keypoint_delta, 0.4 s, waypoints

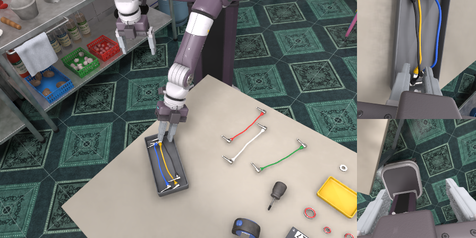R -197 613 789, 0 100 0, -99 0 15, 94. L -118 776 523, -31 85 -42, -89 -42 -18, 23. Camera 832, -7 79 61, 100 9 0

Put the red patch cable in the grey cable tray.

R501499501500501499500501499 L560451516513524533528512523
